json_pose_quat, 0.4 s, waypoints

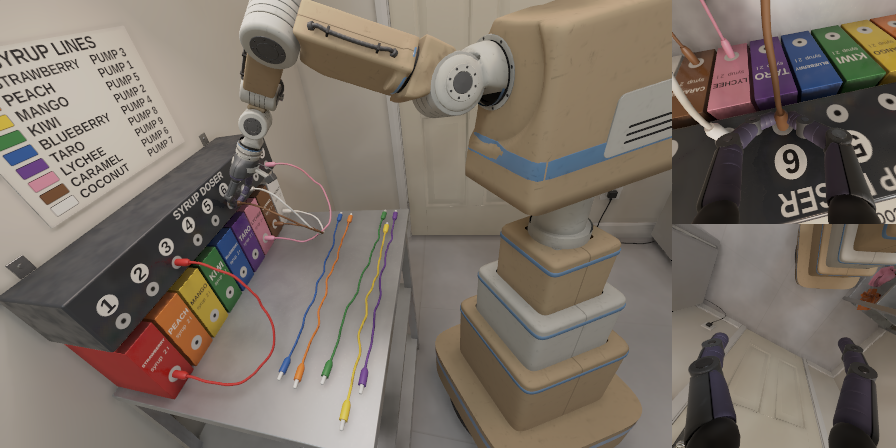R 271 -348 284, 0 0 -100, 0 100 0, 126, tips 0 -74 146, 0 74 147. L 303 737 237, 16 54 -83, -83 52 18, 8, tips 0 10 144, 0 -15 145. Base. Camera -477 569 609, 82 -8 -57, -25 -94 -22
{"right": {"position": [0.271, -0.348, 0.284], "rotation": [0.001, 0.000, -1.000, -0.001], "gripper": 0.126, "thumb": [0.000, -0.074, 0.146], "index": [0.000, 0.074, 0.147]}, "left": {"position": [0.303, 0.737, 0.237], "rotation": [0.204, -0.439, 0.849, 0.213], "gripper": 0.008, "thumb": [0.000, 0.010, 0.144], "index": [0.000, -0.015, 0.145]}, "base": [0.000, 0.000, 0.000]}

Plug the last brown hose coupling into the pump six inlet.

{"right": {"position": [0.271, -0.347, 0.285], "rotation": [0.001, -0.001, -1.000, 0.000]}, "left": {"position": [0.306, 0.742, 0.239], "rotation": [0.213, -0.442, 0.844, 0.216], "gripper": 0.000, "thumb": [0.000, -0.019, 0.126], "index": [0.000, 0.027, 0.118]}}
